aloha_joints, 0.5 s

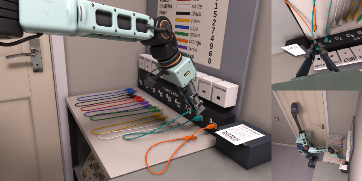R joints 64 83 80 84 -95 48 23, 717 -228 126, 58 1 -82, -2 100 0, 15. Torso joints 395. Base. Camera 249 -744 405, 42 84 -33, 90 -44 1
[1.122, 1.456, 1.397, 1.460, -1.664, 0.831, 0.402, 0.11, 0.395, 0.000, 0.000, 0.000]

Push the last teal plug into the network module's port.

[1.033, 1.443, 1.444, 1.291, -1.597, 0.890, 0.310, 0.00, 0.394, 0.000, 0.000, 0.000]
